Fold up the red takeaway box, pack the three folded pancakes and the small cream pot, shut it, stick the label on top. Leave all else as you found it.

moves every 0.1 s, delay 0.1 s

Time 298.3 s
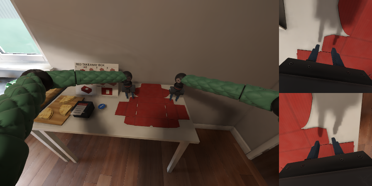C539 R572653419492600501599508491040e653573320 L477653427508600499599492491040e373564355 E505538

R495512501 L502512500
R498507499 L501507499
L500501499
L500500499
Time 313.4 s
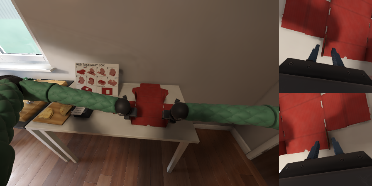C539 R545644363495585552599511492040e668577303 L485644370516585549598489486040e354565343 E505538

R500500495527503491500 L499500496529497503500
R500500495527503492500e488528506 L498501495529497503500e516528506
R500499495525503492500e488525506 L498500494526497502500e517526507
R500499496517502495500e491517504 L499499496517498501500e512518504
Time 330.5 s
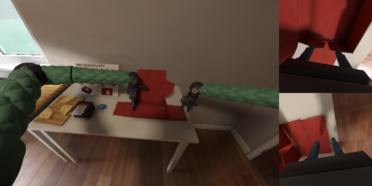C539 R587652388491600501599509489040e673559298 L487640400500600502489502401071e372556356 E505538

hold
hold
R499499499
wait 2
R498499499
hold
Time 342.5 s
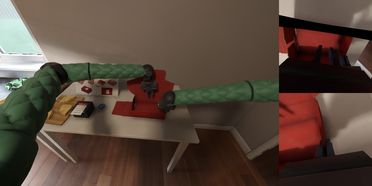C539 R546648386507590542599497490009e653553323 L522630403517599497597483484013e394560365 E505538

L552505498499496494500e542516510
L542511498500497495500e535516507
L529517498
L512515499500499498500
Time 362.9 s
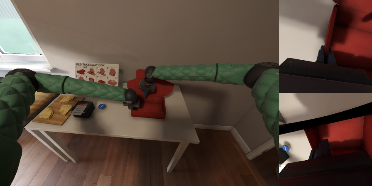C539 R504630406481598507597520489000e624551344 L485649394503590542599503488009e365561350 E505538

R461512506498499505500e467522515
R475518503499500503500
R488516500 L500501499
R497511499 L500502499
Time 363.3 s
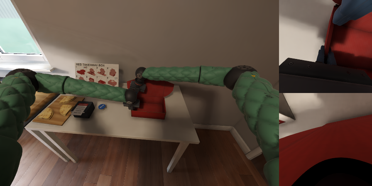C539 R487636409475597503596525489000e612558350 L485650393503590542599502488009e366561350 E505538

R501507499 L500504499
R502508499 L500506499
R501511499 L500508499
R501514499 L500509499
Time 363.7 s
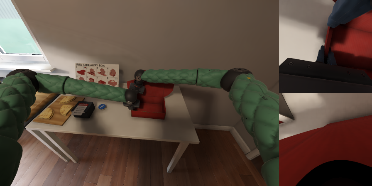C539 R486639410474597503596526489000e610561351 L485650394503590543599503488009e366562351 E505538

R501516499 L500510499
R501518499 L500510499500500503504
hold
R501518499
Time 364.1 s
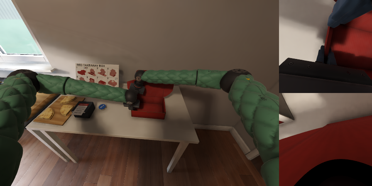C538 R486640411474596504596526489000e610562352 L485651395503590543599503488010e366562352 E505538

hold
hold
hold
hold
R504497498499500499540e499496501 L500509499500499503540
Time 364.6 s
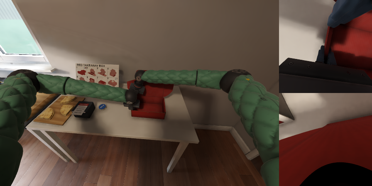C538 R486639412474596503596527489000e610562352 L485651396503590543599503487009e366562353 E505538

R511478495499500497540 L500509499500499503540
R528468489500500492540 L501499499501500502539
R546469481500499487540e518469492 L501489495501500500500
R556475478499499485540e520472490 L500472488497500499500
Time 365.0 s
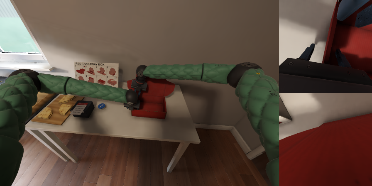C539 R495630406482598502598519489032e614554348 L485652393501591542599505488070e367562350 E505538

R557479481499498486540e522478488 L498455486494500498500
R556485486499496490523e528487484 L490453490490499498500
R558486489499494494500e534490479 L480458498486499499500
R559488490499492497500e538494475 L464468508481500501500
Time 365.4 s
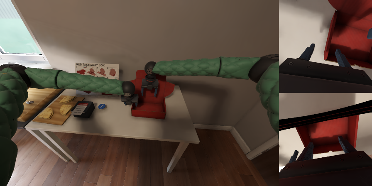C539 R519623400498600501600502493084e627543342 L481635390503595532599501488070e361554348 E505538

R558487491499491499500e538496473 L451476514479500502500
R560486490499491499500 L441482514482500502500
R558486490500491499500 L439490509487501501500
R557486490500491500500e535501468 L437495505492502501500e471502473
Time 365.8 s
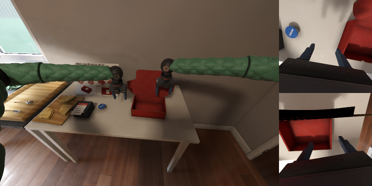C539 R544617396500600500600500507084e645539328 L459626395501600506599500488070e349548338 E505538

R557487490499491500500e533500467 L437499502496502501500e470501470
R558487490499491500500e531501467 L436501500e471504466
R554488491500492500500e526502469 L437503498500502501500e471506466
R533492494500495499500 L438503498500503501500e475504467
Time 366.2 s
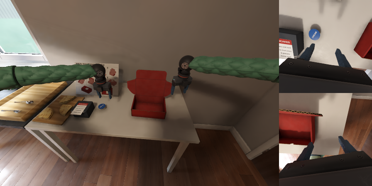C539 R569611393499600500598500520084e662538312 L431626396500600500599500485070e333548323 E505538

L438503499500502500500e476505466
L437503500500502500500e480506469
R499499501500500500500 L436503499500502501500e482505470
L436502498500502501500e483505469
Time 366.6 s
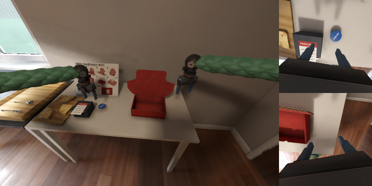C539 R574611392500600500597500523084e667538306 L404628396500600500598500481070e321550305 E505538

L438502498500502500500e486505472
L439502498500502500500e488504474
L438502498500502501500e490503477
L440506498500502501500e492505481
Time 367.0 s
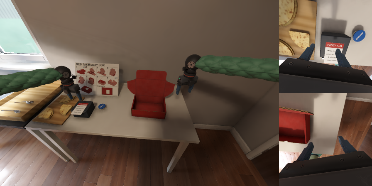C539 R575610392500600500597500523084e667538306 L376629396501600500598499478070e313552289 E505538

L442512499500502501500e494505485
L450519499e497505491
L459522499e499504496
L476514498
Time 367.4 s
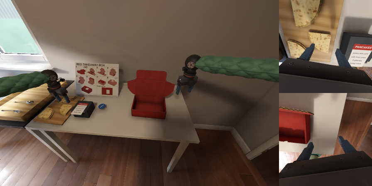C539 R575611392500600500597500523084e667538306 L352636396500600500597500476070e310554280 E505538

hold
hold
hold
hold
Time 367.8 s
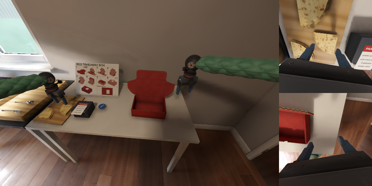C539 R575611392500600500597500523084e667538306 L348639396500600500597500476070e309555278 E505538

hold
R501499498
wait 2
R501498499
hold
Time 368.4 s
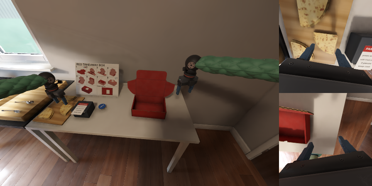C539 R575611392500600500597500523084e667538306 L348639396500600500597500476070e309555278 E505538

hold
L500510498500496500540
L501521497500493500500
L501524497501493500500
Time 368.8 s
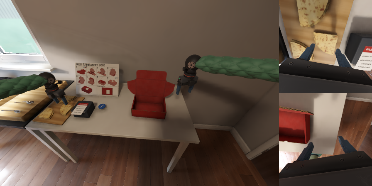C539 R575611392500600500597500523084e667538306 L348641396500600500598500478070e309555279 E505538

L501522498501495500500
L500519498
L501517498
L501509499
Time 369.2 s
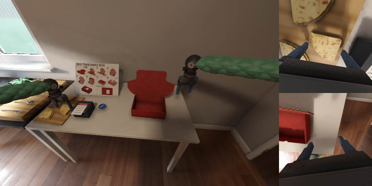C539 R575611392500600500597500523084e667538306 L348652395500600500599500485110e310557280 E505538

hold
hold
hold
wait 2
L501497499
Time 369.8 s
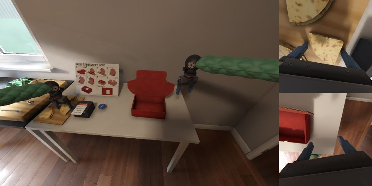C539 R575611392500600500597500523084e667538306 L348655395500600500599500485110e310558281 E505538

hold
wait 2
L500498499500500500469
hold
hold
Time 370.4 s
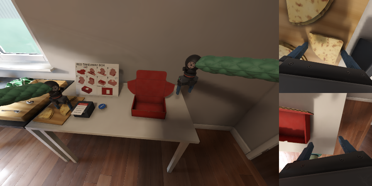C539 R575611392500600500597500523084e667538306 L348654395500600500599500485110e310558281 E505538

hold
hold
hold
hold
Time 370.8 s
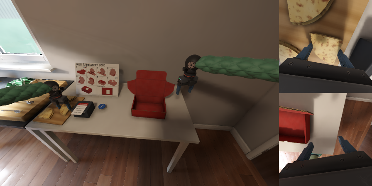C539 R575611392500600500597500523084e667538306 L348654395500600500599500485081e310558281 E505538

hold
L501488498
L502468498
L508453499
Re496501505 L517449499e501490504
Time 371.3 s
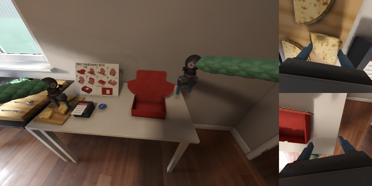C539 R575611392500600500597500523084e667538306 L348646395500600500599500485081e310557279 E505538

L518459499
L509480499
hold
hold
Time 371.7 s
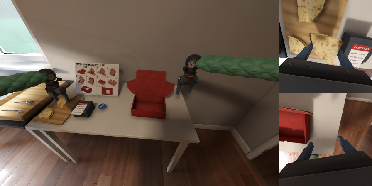C539 R575610392500600500597500523084e667538306 L353632395500600500599500485081e309553278 E505538

hold
hold
hold
L502497499
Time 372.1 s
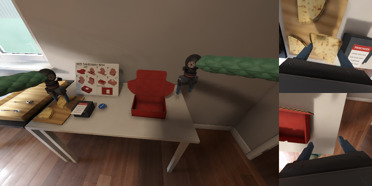C539 R575610392500600500597500523084e667537306 L353633395500600500599500485081e309553278 E505538

hold
hold
hold
L526496500
L552493500500501500500
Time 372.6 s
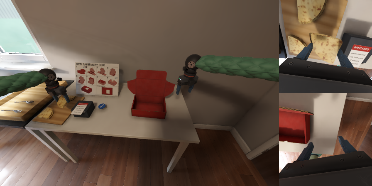C539 R575610392500600500597500523084e667537306 L353633395500600500599500485081e309553278 E505538

L564492501500502500500
L561493501500502500500e514497535
L562493501500502500500e516495538
L559493501500502500500e518495539
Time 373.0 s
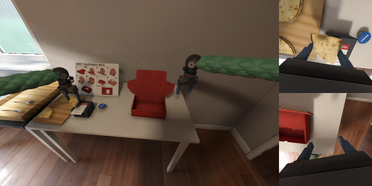C539 R575610392500600500597500523084e667538306 L378631396500600500599500483081e313553289 E505538

L560493500500502500500e521496542
Re497505505 L560493500500502500500e522497541
L562493501500503499500e525497543
L561494501e527497543
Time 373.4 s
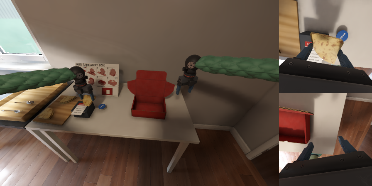C539 R575611392500600500597500523084e667538306 L404629396500600500598500480081e320551304 E505538

L561492501500502500500e531497545
L562492500500502500500e533497545
L560494500500502500500e536498544
L561494501500502499500e539499544
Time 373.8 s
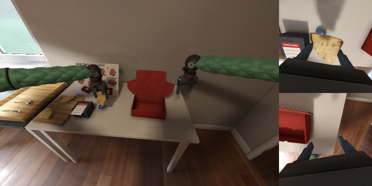C539 R575611392500600500597500523084e667538306 L430627397500600500597500477081e331549320 E505538

L560495501e539500541
L559494501501501500500e543498541
L558497500e544502539
L558499500500499500500e547502538
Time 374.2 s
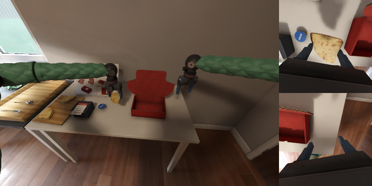C539 R575611392500600500597500523084e666538306 L456625397500600500597500475081e347547337 E505538

L554502500500498499500e544504533
L552502501500498499500e544504530
L552503500500497500500e546507529
L552503500500497500500e547506527
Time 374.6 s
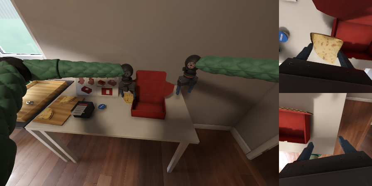C539 R574611392500600500597500523084e666538306 L480626398500600500597500477080e365547351 E505538

L551503500501497499500e549506525
L551504500501497499500e547509522
L551503500500497499500e550509521
L550503500500497500500e551509519
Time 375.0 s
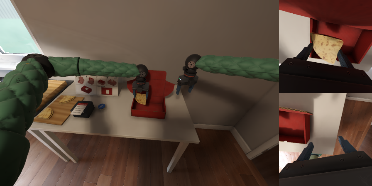C539 R574610392500600500597500523084e666538305 L503627398500600500598500482080e385548361 E505538

L550503501501497500500e552508517
L546504500501497499500e549510514
L528500500
L508499499
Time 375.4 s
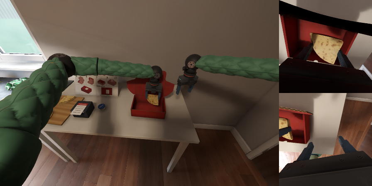C539 R574610391500600500597500523084e666538305 L525630399500600500599500487080e405550368 E505538

hold
L497498498500500500500
hold
hold
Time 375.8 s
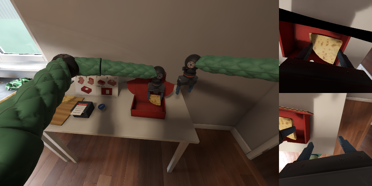C539 R574610391500600500597500523084e666538306 L527631399500600500599500487080e407551368 E505538

R500499499 L500518500
L499537499
L498545499e508529501
L498542499e509525501
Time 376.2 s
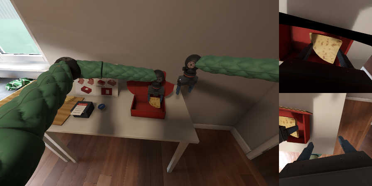C539 R574611392500600500597500523084e665538306 L527639399500600500599500487080e407556369 E505538

L499535499e510523501
L499526499e507521500
L499510499e505512500
Le506506501
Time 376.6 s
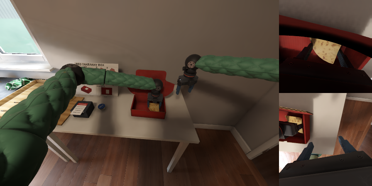C539 R574611391500600500597500523084e666538305 L527655399500600500599500487080e409564368 E505538

hold
hold
L499500499500500499515
hold
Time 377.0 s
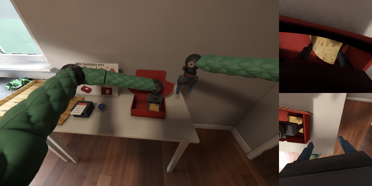C539 R574610392500600500597500523084e666538305 L527655399500600500599501487081e410563369 E505538

hold
hold
L500499499
hold
hold
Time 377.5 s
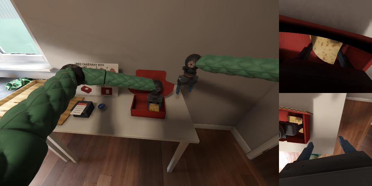C539 R574610392500600500597500523084e666538306 L527655399500600501599500487081e410563369 E505538

L499499499
L499495499
L499476499
L499455499
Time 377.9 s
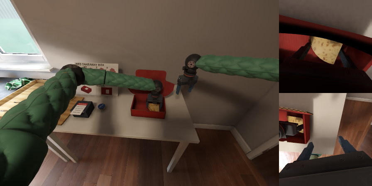C539 R574610391500600500597500523084e666538305 L527655399500600500599500487096e409563368 E505538

L498446499e500475501
L495449499
L480456499
L461470498
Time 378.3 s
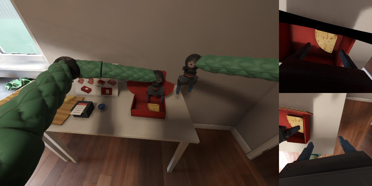C539 R574610391500600500597500523084e666538305 L526635399500600501599500487096e406552368 E505538

L446482499e458494487
L439491498e452496483
L438494498e451498480
L440495497e455502479
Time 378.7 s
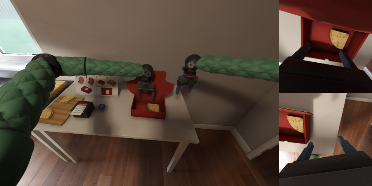C539 R574611392500600500597500523084e666538306 L505627398501600501599499487096e386548361 E505538

L440495498e456502477
L438495498e456499474
L438496499
L437496501
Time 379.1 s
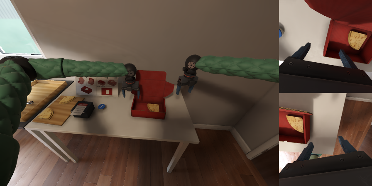C539 R574611392500600500597500523084e666538305 L480625398501600501599499487096e364546350 E505538

L438497504e464504472
L439500506e467502472
L439501509e471502473
L441502511e476506476
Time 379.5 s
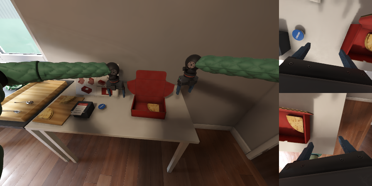C539 R575610392500600500597500523084e667538306 L453624400501600500599499487096e345547335 E505538

L441501512500499501500e476505475
L442502511e481504478
Re496503506 L441502512e483505479
L439500512e484505480
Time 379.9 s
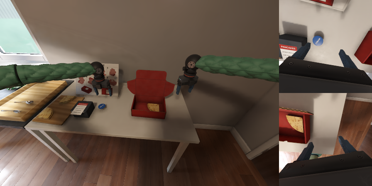C539 R575610392500600500597500523084e667538306 L427625405500600500599500487096e333547322 E505538

L442500511e488503484
L440504511e488507483
L441501512500499500500e490505485
L441500513e493503489
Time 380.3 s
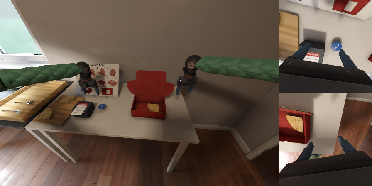C539 R575611392500600500597500523084e667539306 L401628411500600500599500488096e325550311 E505538

L442501512e495503492
L442502511e496505494
L442501511e498502496
L442502512
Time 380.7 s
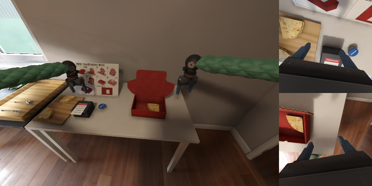C539 R575611392500600500597500523084e667538306 L374629417501600500599499488096e320551303 E505538

L445505512
L448510511
L452518509
L461521507501499501500e506506512
